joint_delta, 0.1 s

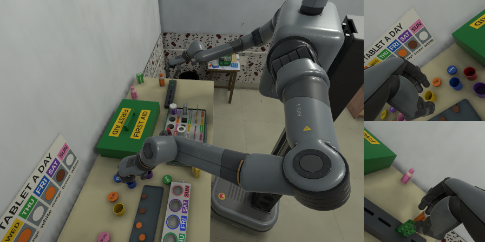R joints 19 47 -42 95 21 -32 35, 632 -204 124, 24 8 -97, 91 32 25, 22, tips 17 27 124, 25 66 125, 6 66 125, -13 40 67. L joints -39 83 7 118 39 -38 57, 440 500 194, 0 0 -100, -95 -30 0, 29, tips 17 -24 124, 26 -70 125, 6 -69 125, -13 -40 66. Torso joints 788. Base. Camera 147 749 833, 28 -63 -73, -92 -39 -2

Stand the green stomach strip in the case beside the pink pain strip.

R495496502496493506500500t500500500i500500500m500500500r500500500 L500500500500500500500499t500500500i500500500r500500500 B500500500
